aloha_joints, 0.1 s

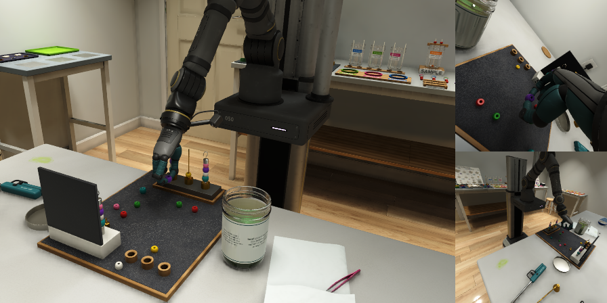R joints -4 35 -7 111 -50 -10 47, 556 6 823, 6 0 -100, 100 8 6, 5, tips 15 26 90, 15 50 91, 6 37 58. Torso joints 527. Base. Camera 1120 427 1201, -82 -41 -40, -46 89 4
[-0.063, 0.619, -0.120, 1.930, -0.865, -0.167, 0.814, 0.06, 0.015, 0.026, 0.090, 0.015, 0.050, 0.091, 0.006, 0.037, 0.058, 0.527, 0.000, 0.000, 0.000]

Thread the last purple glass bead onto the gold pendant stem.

[-0.016, 0.400, -0.107, 2.171, -0.924, -0.197, 0.798, 0.03, 0.015, 0.028, 0.090, 0.015, 0.048, 0.091, 0.006, 0.037, 0.058, 0.527, 0.000, 0.000, 0.000]
